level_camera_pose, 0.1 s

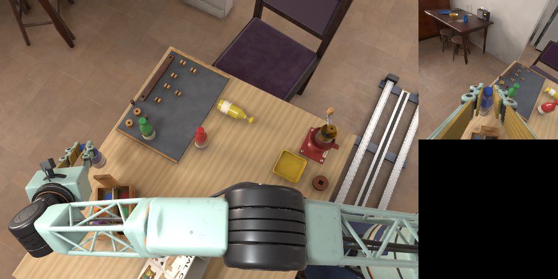R -370 966 310, -6 69 72, 99 -2 10, 24. Base. Camera 1276, 0 94 33, 100 0 0
R407742327494569572599498510024 B500500500

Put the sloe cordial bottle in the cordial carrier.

R399745318493567574600500510001
